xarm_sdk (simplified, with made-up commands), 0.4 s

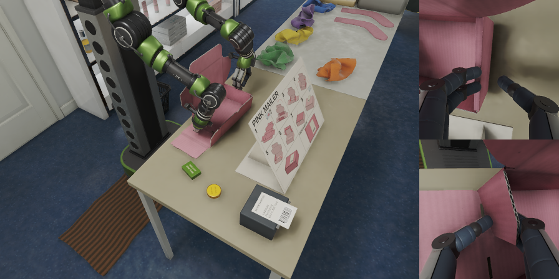R 412 -121 778, -37 47 -80, 14 88 45, 0, tips 0 -3 142, 12 9 148, -12 12 147. L 470 115 846, -5 -22 -97, 11 97 -22, 22, tips 0 21 146, 12 -19 146, -12 -18 145. Base. Camera 935 -807 1597, -40 56 -73, 84 54 -5
right.set_servo_cartesian([412.3, -121.2, 777.6, 150.9, -23.2, -176.5])
right.set_gripper_position(0)
right.move_thumb(0.0, -3.3, 141.8)
right.move_index(11.5, 9.5, 148.2)
right.move_middle(-11.5, 12.2, 146.5)
left.set_servo_cartesian([469.5, 114.9, 846.0, -167.0, -1.4, 173.0])
left.set_gripper_position(148)
left.move_thumb(0.0, 20.6, 145.6)
left.move_index(11.5, -18.9, 145.5)
left.move_middle(-11.5, -17.9, 145.0)
base.move(0.0, 0.0, 0.0)

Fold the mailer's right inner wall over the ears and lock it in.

right.set_servo_cartesian([407.8, -118.9, 778.0, 151.3, -23.8, -176.8])
right.move_thumb(0.0, -2.3, 142.3)
right.move_index(11.5, -1.9, 143.6)
right.move_middle(-11.5, 2.1, 144.0)
left.set_servo_cartesian([469.0, 113.6, 831.2, -168.2, -2.1, 173.3])
left.set_gripper_position(178)
left.move_thumb(0.0, 20.5, 145.6)
left.move_index(11.5, -21.0, 148.0)
left.move_middle(-11.5, -23.9, 150.1)
base.move(0.0, -0.1, 0.0)
